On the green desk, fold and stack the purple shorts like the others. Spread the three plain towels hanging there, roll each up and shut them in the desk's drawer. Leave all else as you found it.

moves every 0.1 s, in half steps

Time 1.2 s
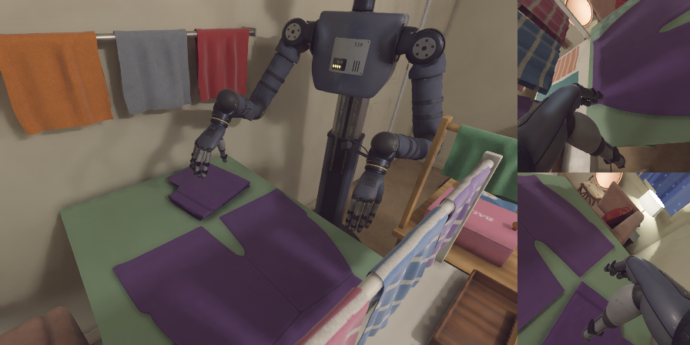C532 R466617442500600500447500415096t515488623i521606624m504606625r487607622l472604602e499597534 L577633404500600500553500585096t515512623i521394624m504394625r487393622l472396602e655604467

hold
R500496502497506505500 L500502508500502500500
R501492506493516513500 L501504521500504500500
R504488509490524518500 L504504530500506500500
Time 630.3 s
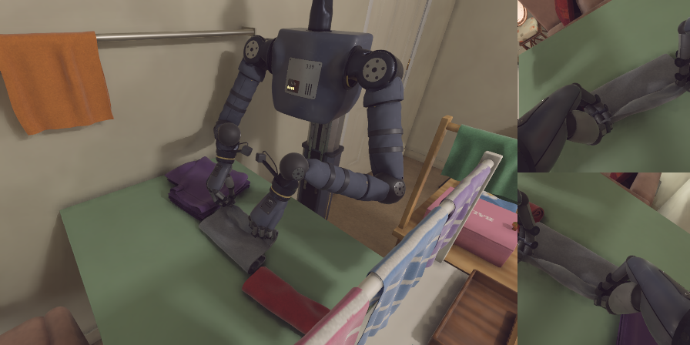C532 R481641425536593505430530435000t515537626i521551626m503553627r487547622l472549610e468614514 L507641396508593535570470565002t516459623i522443624m504442625r488447621l472445609e597612409

R522540521511500488500 L522540521511500488500
R520538519510500490500 L520538519511500488500
R518538519511500488500 L519538517511500488500
R517536514509500488500 L517536516509500490500
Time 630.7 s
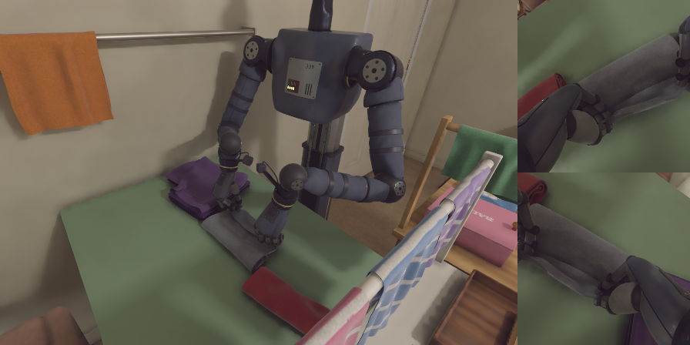C532 R486649429544589513433542438000t515537626i521551626m503553627r487547622l472549610e472616517 L513649401516589543567458562002t516459623i522443624m504442625r488447621l472445609e599613411

R510522509506500493500 L510522510506500493500
hold
hold
R498500500
hold
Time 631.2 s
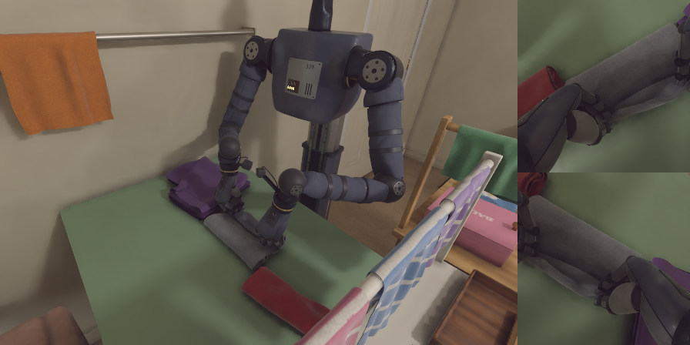C532 R488652430547587515435545439000t515537626i521551626m503553627r487547622l472549610e472616517 L514652402519587545565455560002t516459623i522443624m504442625r488447621l472446609e599613412

hold
R502500502 Lt502481492i499510497
R502498502t502526490i499488495m501493496r500502500l500501500 L502500502t501483493i499508497m500506498
R502498502t501509496i499500499m501501498r500510501l501505499 L503498503t501488496i499506499m500504499r500499500l500498500
R502496502t500504498i499502499r500508500l499506500e492498500 L503496503t500499499i499499500m500499500r500494500l500494500
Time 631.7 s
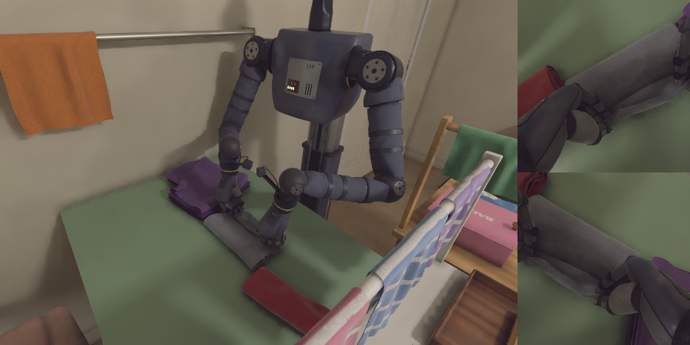C532 R488652431547587515435545439002t515537625i522553626m504555626r487553623l473552609e472616517 L514652403519587545565455560002t516460624i521443625m504442625r488446621l472444609e599613412

R503496503t500494498i499511499m501509499r500512499l500514501 L502494502t499508501i500495501m500496501r500491500l501493500
R502494502t500499499i500506500m500503500r500503499l500506500 L502494502m500497500r500494500l500493500
R502494502t500490499i500513499m500510500r500509500l500509500 L502494500t499512500i500492500m500493500r500493500l500492500
R503492503t500496500i500504500m500503500r500505500l500505499 L504492501t500505500i500497500m500497500r500497500l500496500
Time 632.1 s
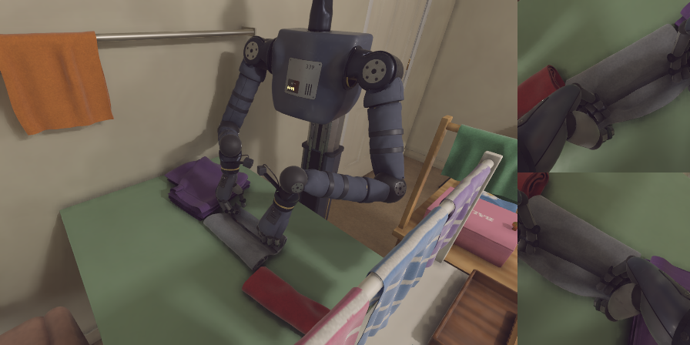C532 R489651431547587515435545439017t515531624i521564625m504563625r487562622l472563609e471616518 L515650403519587545565455560019t515470624i521437625m504436625r488437621l472435609e599613412

R503488503497500503500t500491500i500508500m500508500r500510500l500510500 L503488503497500503500t500507500i500493500m500493500r500492500l500492500
R503484503495500505500t500496500i500503500m500504500r500505500l501506500 L503486505495500505500t500503500i500496500m500496500r500496500l500496500
R503480503495500505500t500491500i500508500m500508500r500509500l500509500 L503480505495500505500t500508500i500492500m500492500r500492500l500492500
R503476503495500505500t500497500i500503500m500503500r500503500l500503500 L503474503495500505500t500503500i500497500m500497500r500497500l500497500
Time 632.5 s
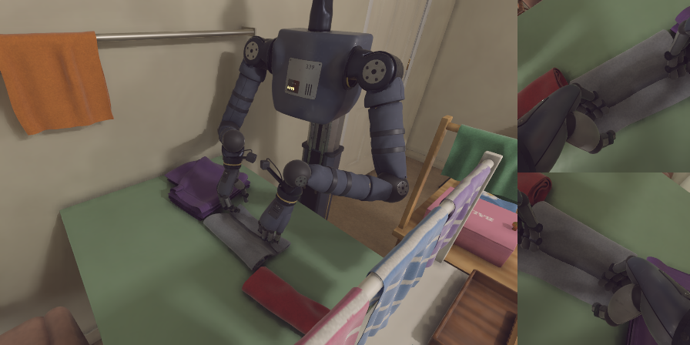C532 R489647432544589512433541438032t515524624i521571625m504570625r487571622l472573609e471616518 L515647404515589542567459562032t515477624i521430625m504429625r488429621l472427609e601613412

R502470502497500505500t500492500i500508500m500508500r500508500l500508500 L503472503495500505500t500508500i500492500m500493500r500492500l500492500
R502470502497500505500 L502472502497500505500
R502482500 L502482500
Li500499500m500498500
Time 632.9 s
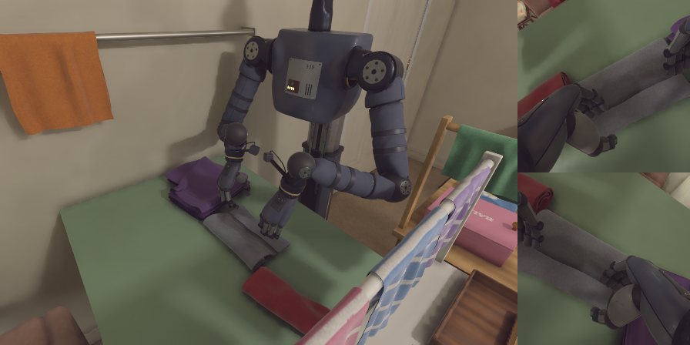C532 R489642432541591510432537437044t515518624i521577625m504577625r487577622l472579609e471616518 L516642404513591540568463563044t515483624i521423625m504424625r488423621l472421609e603613412

L500498500500500500500
R500500500
R498500498498500502500t500498500i500502500m500502500r500502500l500502500 L496500499498500502500t500502500i500498500m500498500r500498500l500498500
R489500483490500508500 L482500488494500509500
R478500468484502515500t500496500i500503500m500503500r500503500l500503500 L469502474488500518500t500504500i500497500m500497500r500497500l500497500
